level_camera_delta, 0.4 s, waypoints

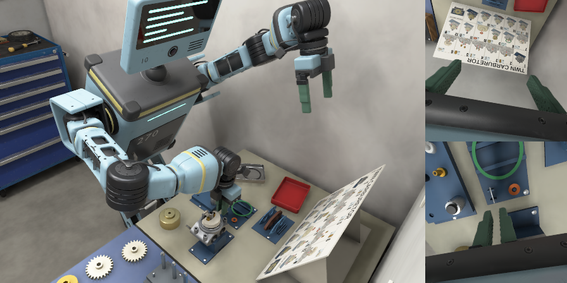R 55 778 725, 0 100 0, 71 1 -70, 12. L 283 360 719, 24 95 -21, 67 0 74, 110. Base. Camera 833, 2 57 82, 100 -3 0

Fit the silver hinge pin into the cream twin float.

R501531501500495500500 L500500500 B500500500
